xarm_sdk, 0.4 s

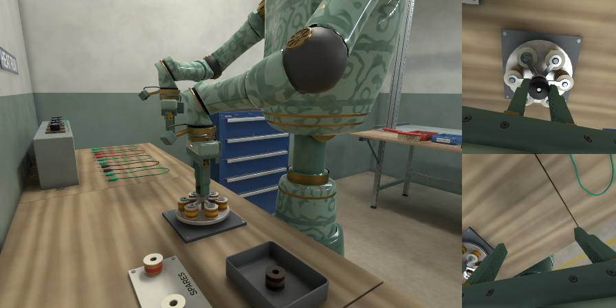R 406 -182 171, 1 0 -100, -9 -100 0, 110. L 346 95 87, 0 0 -100, 16 -99 0, 31. Base. Camera 437 715 320, -25 -94 -23, -97 25 1
right.set_servo_cartesian([406.4, -181.5, 170.5, -179.9, -0.6, -5.4])
right.set_gripper_position(850)
left.set_servo_cartesian([346.2, 95.3, 87.3, 180.0, 0.0, 9.2])
left.set_gripper_position(239)
base.move(0.0, 0.0, 0.0)

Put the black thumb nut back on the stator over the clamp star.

right.set_servo_cartesian([406.8, -181.6, 170.3, -179.8, -0.6, -5.4])
left.set_servo_cartesian([346.5, 95.3, 86.0, 180.0, 0.0, -46.9])
left.set_gripper_position(0)
